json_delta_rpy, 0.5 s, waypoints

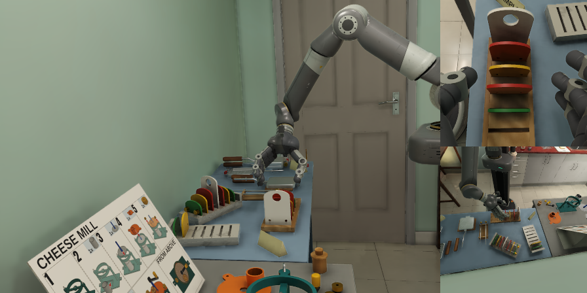R 552 241 981, -19 69 -70, 96 29 2, 97, tips 0 -60 175, 30 73 178, 0 61 178, -30 73 178. Base. Camera -89 1503 1395, 56 -80 -20, -83 -56 -8

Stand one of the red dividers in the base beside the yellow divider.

{"arm": {"position": {"x": -2.4, "y": -3.8, "z": -73.4}, "rotation": {"roll": 0.0, "pitch": 0.1, "yaw": 1.1}, "thumb": {"thumb_x": 0.0, "thumb_y": 0.3, "thumb_z": 0.0}, "index": {"index_x": 0.0, "index_y": -0.2, "index_z": 0.0}, "middle": {"middle_x": 0.0, "middle_y": 0.1, "middle_z": -0.1}, "ring": {"ring_x": 0.0, "ring_y": -0.3, "ring_z": 0.0}}, "base": {"forward": -0.1, "left": 0.0, "turn_left": 0.0}}
